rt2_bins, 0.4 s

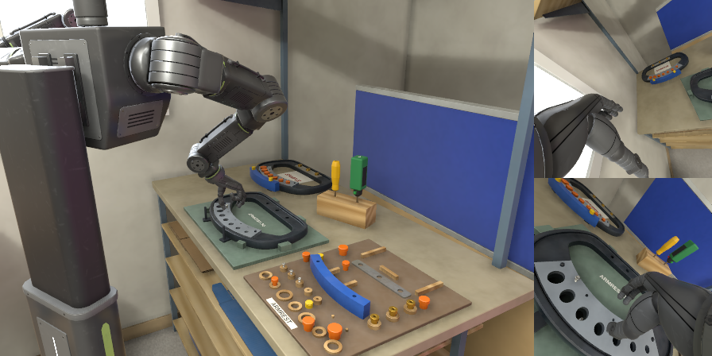R 437 -35 86, 0 0 -100, 86 -51 0, 37, tips 13 14 105, 20 64 106, 5 63 105, -9 34 55, -18 33 50. L 383 402 488, 0 0 -100, -100 0 0, 81, tips 13 10 103, 18 -89 104, 3 -90 105, -11 -90 102, -24 -88 86. Base. Camera -530 -805 609, 79 52 -33, 54 -84 -2

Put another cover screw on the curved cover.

0 128 128 122 128 128 129 173 128 129 127 128 126 128 128 126 128 128 128 128 128 128 128 128 128 128 128 128 128 0 128 128 128 128 128 128 128 128 128 128 128 128 128 128 128 128 128 128
